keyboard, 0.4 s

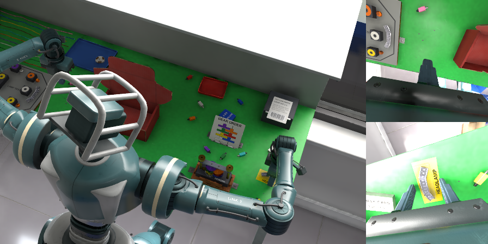R 382 1495 847, 0 100 0, -42 0 -91, 55. L -411 1341 1157, 0 100 0, 94 0 -35, 0. Base. Camera 1511, 3 81 59, 100 -3 0

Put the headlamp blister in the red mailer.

R> f1 x6
